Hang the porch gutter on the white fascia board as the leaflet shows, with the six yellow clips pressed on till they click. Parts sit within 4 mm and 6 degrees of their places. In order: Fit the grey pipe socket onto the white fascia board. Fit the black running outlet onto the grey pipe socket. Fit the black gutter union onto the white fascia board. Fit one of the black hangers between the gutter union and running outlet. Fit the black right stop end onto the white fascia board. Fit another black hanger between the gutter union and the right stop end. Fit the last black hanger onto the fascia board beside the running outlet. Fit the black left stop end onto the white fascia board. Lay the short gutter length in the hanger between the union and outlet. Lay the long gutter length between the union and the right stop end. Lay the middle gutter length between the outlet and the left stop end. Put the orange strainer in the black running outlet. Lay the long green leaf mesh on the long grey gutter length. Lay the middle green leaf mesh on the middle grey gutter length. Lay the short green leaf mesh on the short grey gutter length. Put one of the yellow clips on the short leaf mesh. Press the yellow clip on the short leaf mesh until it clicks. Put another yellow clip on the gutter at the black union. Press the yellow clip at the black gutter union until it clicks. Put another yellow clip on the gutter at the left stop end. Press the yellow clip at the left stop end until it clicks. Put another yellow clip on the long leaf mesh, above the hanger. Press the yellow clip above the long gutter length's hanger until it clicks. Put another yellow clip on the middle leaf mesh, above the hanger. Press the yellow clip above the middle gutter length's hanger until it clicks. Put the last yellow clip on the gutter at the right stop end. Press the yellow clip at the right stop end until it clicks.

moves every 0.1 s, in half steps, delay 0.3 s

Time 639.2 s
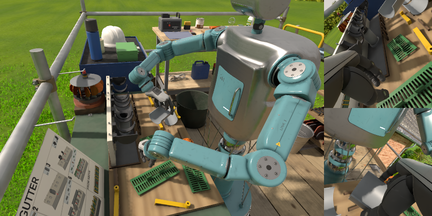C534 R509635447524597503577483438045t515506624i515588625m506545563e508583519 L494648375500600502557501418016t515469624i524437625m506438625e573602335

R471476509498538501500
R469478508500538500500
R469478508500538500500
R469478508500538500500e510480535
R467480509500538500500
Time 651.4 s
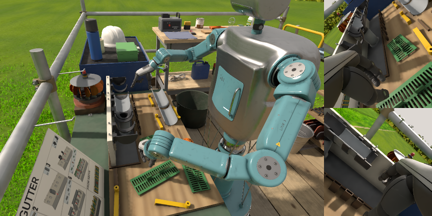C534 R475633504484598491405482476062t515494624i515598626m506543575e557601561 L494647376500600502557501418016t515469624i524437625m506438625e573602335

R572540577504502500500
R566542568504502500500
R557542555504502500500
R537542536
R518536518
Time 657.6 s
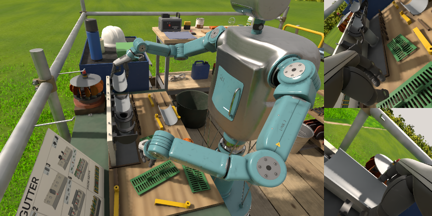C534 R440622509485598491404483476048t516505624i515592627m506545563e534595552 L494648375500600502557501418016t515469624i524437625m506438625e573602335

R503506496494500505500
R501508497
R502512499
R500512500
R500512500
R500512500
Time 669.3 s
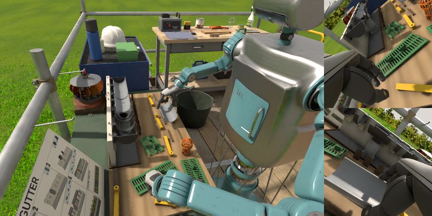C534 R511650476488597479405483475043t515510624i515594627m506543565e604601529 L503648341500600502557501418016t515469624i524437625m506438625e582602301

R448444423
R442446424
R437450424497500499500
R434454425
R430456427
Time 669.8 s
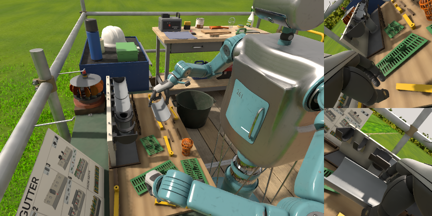C534 R499633455488597478404483476044t515510624i515594627m506544563e582611523 L503648341500600502557501418016t515469624i524437625m506438625e582602301

R427460426
R424464428
R422468429496500502500
R424476434
R430486440
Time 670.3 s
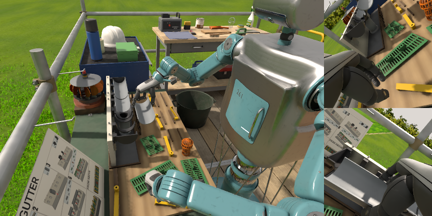C534 R481623436489597477404483476044t515510624i515594627m506544563e553615505 L503648341500600502557501418016t515469624i524437625m506438625e582602301

R445502455
R471518476
R489522492498500501500
hold
hold
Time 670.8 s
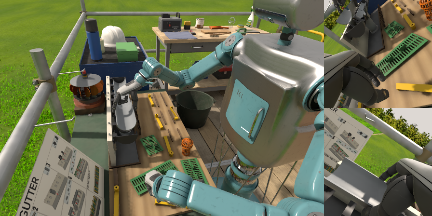C534 R464619421489596476404483476044t515510624i515594627m506544563e536612486 L503648341500600502557501418016t515469624i524437625m506438625e582602301

hold
R501500502
R502504504499502503500
R503506507497502504500
R504508509495504504500
R503508507
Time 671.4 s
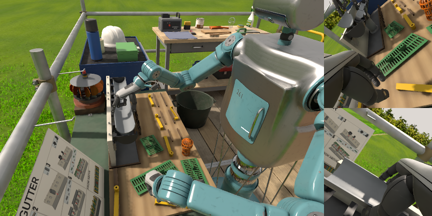C534 R463622420489596475404483476044t515510624i515594627m506544563e537613485 L503648341500600502557501418016t515469624i524437625m506438625e582602301

R504510503
R502512499498500501500
R500512500
R500510500
R500510500
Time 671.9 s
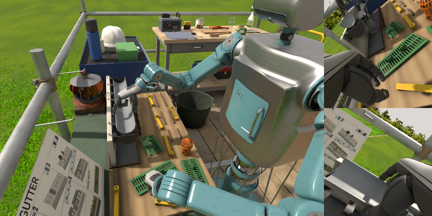C534 R464624422486595474404480479044t515510624i515594627m506544563e540615487 L503648341500600502557501418016t515469624i524437625m506438625e582602301

R501512497
R501512497
R501510497
R501510497
R500512500
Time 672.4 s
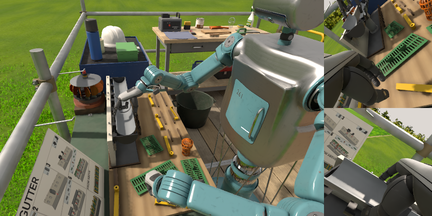C534 R464627422485595473404479479044t515510624i515594627m506544563e541616488 L503648341500600502557501418016t515469624i524437625m506438625e582602301

R500512500
R500512500
R500512500
R500510500
R500510500
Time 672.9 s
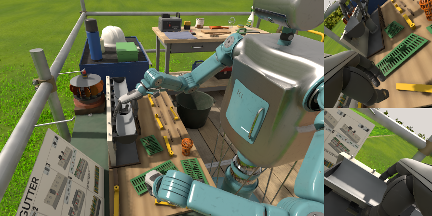C534 R464630421485595473404479479044t515510624i515594627m506544563e543617487 L503648341500600502557501418016t515469624i524437625m506438625e582602301

R500512500
R500512500
R500512500
R500512500
R498512501
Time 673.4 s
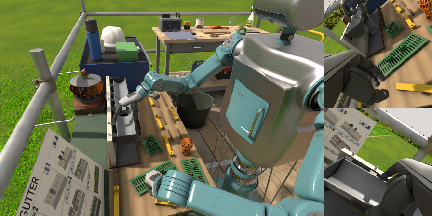C534 R464633421485595473404479479044t515510624i515593627m506544563e544618487 L503648341500600502557501418016t515469624i524437625m506438625e582602301

hold
R500500500
hold
hold
hold
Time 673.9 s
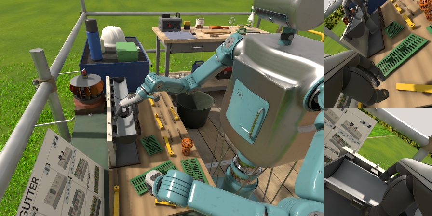C534 R464635421485595473405478479044t515510624i515593627m506544563e545619487 L503647341500600502557501418016t515469624i524437625m506438625e582602301

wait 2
R498500501
R497496499495500498500
R497496499492500497500
R497502499
R500508500
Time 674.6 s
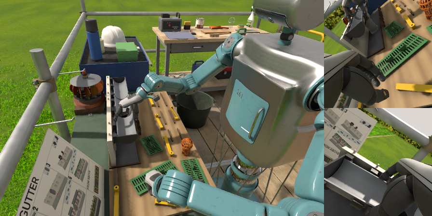C534 R464635421485595473404479479044t515510624i515593627m506544563e544618487 L503648341500600502557501418016t515469624i524437625m506438625e582602301

R502510499
R500510500
hold
R500504500
R500504500500500500500
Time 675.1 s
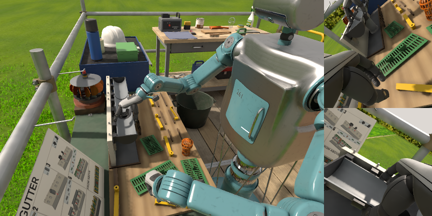C534 R464636421486594470404480480044t515510624i515593627m506544563e545619488 L503648341500600502557501418016t515469624i524437625m506438625e582602301

hold
R500500500
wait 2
Rt502518498i500484501m500501500
hold
Rt501509500i500492501
R497502499t500499500i500499500m500499500
Ri500501500
Rt500499500i500501500
R500502500t500499500i500502500
Rt500498500i500502500
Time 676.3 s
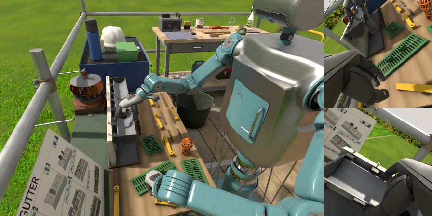C534 R464636421486594470404479479045t515509624i515594626m506545563e545619488 L503648341500600502557501418016t515469624i524437625m506438625e582602301

Rt500489500i500507498m500499504
Rt500487500i500507498m500499506
Rm500500506
Ri500505499m500500506
Ri501506498m500500506
Ri501507498
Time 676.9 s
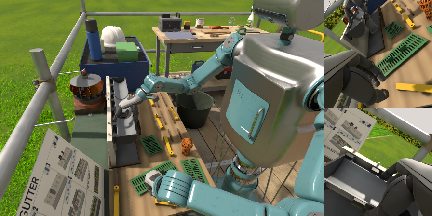C534 R464636421486594470404479479058t515499624i515600625m506543566e545619488 L503648341500600502557501418016t515469624i524437625m506438625e582602301

Ri501508497
Ri500509497
Ri500509496
Ri500510496
R498498501i501511496
hold
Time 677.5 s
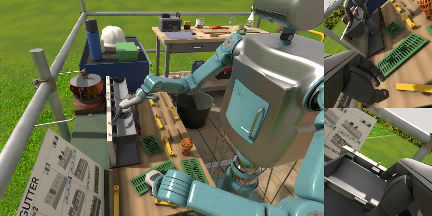C534 R464636421487594470404480479063t515494624i515601625m506543574e545619488 L503647341500600502557501418016t515469624i524437625m506438625e582602301

Ri500512495
R497496499
Ri500512495
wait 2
Ri500512495
R496490500i500512495
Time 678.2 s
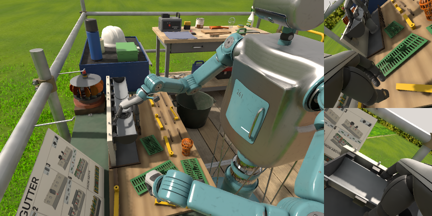C534 R465637421487594470404480479064t515494624i515603625m506543574e546619488 L503647341500600502557501418016t515469624i524437625m506438625e582602301

R496474500i500513494
R495458498
R495454498
R496458500
R498476501i500502499
Ri500494502
Ri500491503
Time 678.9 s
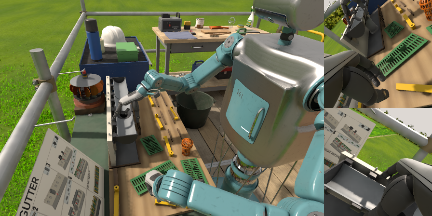C534 R465630421487594470404480479067t515494624i515608623m506543574e543618488 L503647341500600502557501418016t515469624i524437625m506438625e582602301

Ri500494502
Ri500497500
Rm500500501
Rt500498500i502504499m499501512
Rt500496500i505508499m498512533
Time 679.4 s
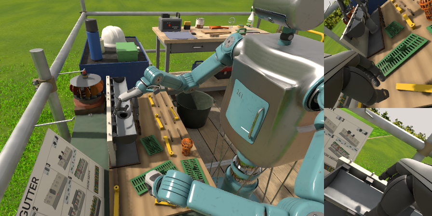C534 R464627421486594470404479479062t515494624i515599626m506543574e542617487 L503648341500600502557501418016t515469624i524437625m506438625e582602301

Rt500495499i507509498m499542546
Rt501496499i506507498m501555537
Rm502544517
Rm502527502
Rt500499500
